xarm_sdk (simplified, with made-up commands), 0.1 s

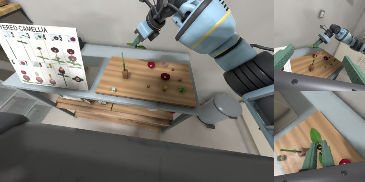R 641 68 201, 28 54 -79, 89 -46 -1, 12. L 396 367 367, 64 -77 -7, -76 -64 7, 110. Base. Camera 209 9 448, 53 7 -85, 13 -99 0
right.set_servo_cartesian([641.2, 68.2, 201.1, -179.6, -37.6, 62.5])
right.set_gripper_position(90)
left.set_servo_cartesian([395.6, 367.4, 366.6, 135.3, -84.4, -5.3])
left.set_gripper_position(850)
base.move(0.0, 0.0, 0.0)

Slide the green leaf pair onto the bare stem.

right.set_servo_cartesian([631.9, 71.9, 217.0, -179.6, -37.6, 71.2])
right.set_gripper_position(79)
left.set_servo_cartesian([395.5, 367.4, 366.6, 135.4, -84.4, -5.3])
